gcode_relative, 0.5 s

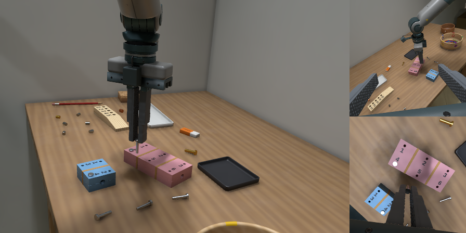R 613 -500 98, -1 -1 -100, 0 -100 1, 11. L 602 -125 414, 20 -86 -47, -98 -19 -7, 128. Camera 11 -798 392, 89 32 -34, 36 -93 7

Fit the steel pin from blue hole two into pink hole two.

T1 G91 G1 X54.3 Y-30.4 Z-13.8 A0.4 B0.0 C0.0 S0.0
T2 G91 G1 X0.4 Y-0.2 Z-0.2
